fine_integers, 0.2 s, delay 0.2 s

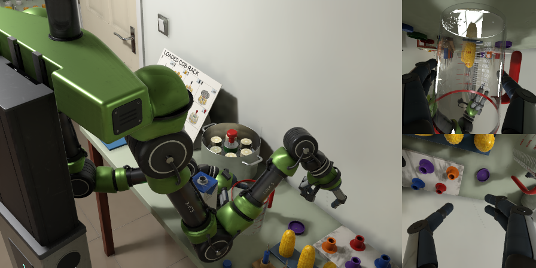R 524 -421 1065, 34 6 -94, -17 98 0, 58, tips 0 -38 146, 12 36 147, -12 37 146. L 444 -228 950, -3 -95 -32, 100 -3 -1, 110, tips 0 61 146, 12 -64 147, -12 -68 147. Base. Camera -380 -765 1902, 61 55 -57, 69 -72 3
52364,-42107,106499,-2435,27805,405,5754,0,-3812,14582,1152,3645,14667,-1151,3659,14647,44370,-22769,94951,14646,14287,-10623,10966,0,6088,14577,1151,-6411,14653,-1151,-6765,14680,0,0,0

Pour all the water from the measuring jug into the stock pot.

52357,-42097,106505,-2434,27804,406,5817,0,-3805,14587,1152,3679,14671,-1151,3750,14673,44383,-22668,94202,14657,14313,-10601,11543,0,6448,14589,1151,-6736,14680,-1152,-7083,14692,0,-1,2
